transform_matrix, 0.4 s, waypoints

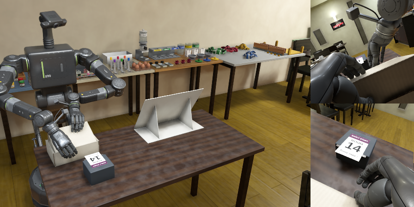R 657 -55 77, -5 42 -91, 99 10 0, 13, tips 15 33 124, 21 61 125, 4 61 126, -12 61 122, -28 63 109. L 507 -18 115, 51 -30 -80, -85 -5 -52, 52, tips 15 -13 125, 21 -78 126, 4 -82 126, -13 -83 121, -27 -81 109. Base. Camera 1909 -323 885, -79 47 -40, 50 87 3
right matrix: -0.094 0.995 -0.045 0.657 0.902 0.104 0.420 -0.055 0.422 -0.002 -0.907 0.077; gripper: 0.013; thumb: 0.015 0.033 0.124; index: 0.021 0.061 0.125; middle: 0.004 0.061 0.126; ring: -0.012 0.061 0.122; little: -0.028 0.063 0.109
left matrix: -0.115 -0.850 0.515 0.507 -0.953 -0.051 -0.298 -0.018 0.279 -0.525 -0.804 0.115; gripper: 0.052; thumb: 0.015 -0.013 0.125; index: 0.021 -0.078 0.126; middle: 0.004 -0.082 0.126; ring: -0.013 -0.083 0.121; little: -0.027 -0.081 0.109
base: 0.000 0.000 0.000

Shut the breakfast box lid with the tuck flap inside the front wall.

right matrix: -0.094 0.995 -0.044 0.657 0.902 0.104 0.420 -0.055 0.422 0.000 -0.906 0.076; gripper: 0.016; thumb: 0.014 0.029 0.125
left matrix: -0.019 -0.962 0.272 0.494 -0.968 -0.050 -0.246 -0.020 0.250 -0.268 -0.930 0.116; gripper: 0.056; thumb: 0.015 -0.011 0.125; index: 0.021 -0.081 0.126; middle: 0.004 -0.085 0.126; ring: -0.013 -0.087 0.122; little: -0.027 -0.084 0.109
